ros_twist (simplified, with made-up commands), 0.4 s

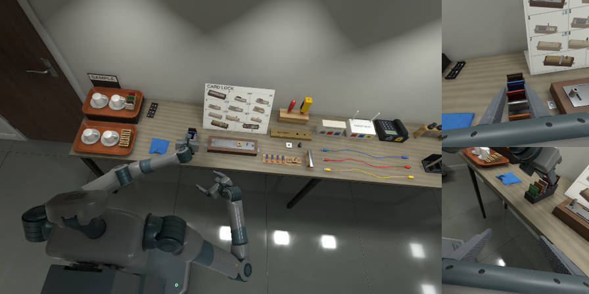R 449 -348 45, 52 54 -66, 72 -69 0, 118. L 712 -224 81, 82 0 -57, 0 -100 0, 45. Base. Camera -106 -382 1427, 49 -2 -87, 7 -100 6

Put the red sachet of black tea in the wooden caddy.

right_twist: {linear: {x: 0.000, y: 0.000, z: 0.000}, angular: {x: 0.00, y: 0.00, z: 0.00}}
right_gripper: {position: 0.118}
left_twist: {linear: {x: 0.002, y: -0.001, z: 0.027}, angular: {x: 0.00, y: 0.00, z: 0.00}}
left_gripper: {position: 0.044}
cmd_vel: {linear: {x: 0.000, y: 0.000}, angular: {z: 0.000}}
